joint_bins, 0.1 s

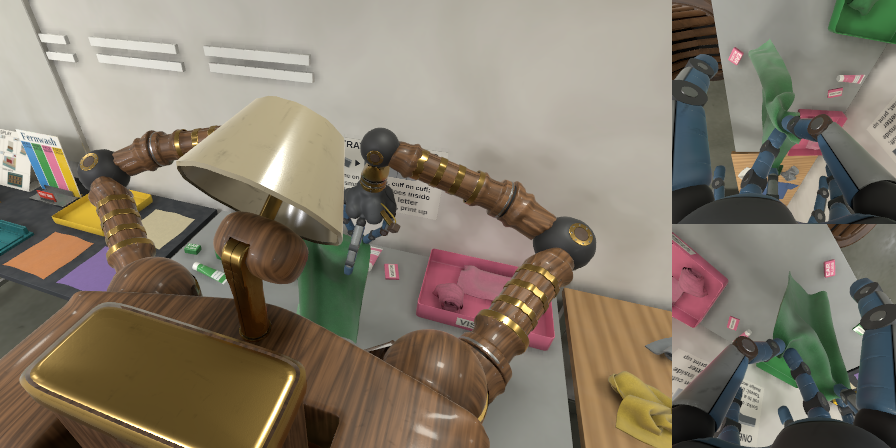R joints 33 103 -62 118 107 -99 0, 527 -7 1271, 14 14 -98, -2 99 14, 2, tips 0 -11 179, 115 0 177, 3 10 179, -116 0 177. L joints 58 109 -63 124 117 -87 -54, 526 152 1274, 14 -19 -97, 61 79 -7, 1, tips 0 10 179, 115 0 177, -3 -11 180, -116 0 177. Torso joints 313. Base. Camera -252 -216 1908, 75 27 -60, 34 -94 -1

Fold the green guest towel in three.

128 128 128 128 128 128 128 0 128 128 128 128 128 128 128 128 128 128 128 128 128 128 128 128 128 128 128 0 128 128 128 128 128 128 128 128 128 128 128 128 128 127 132 128
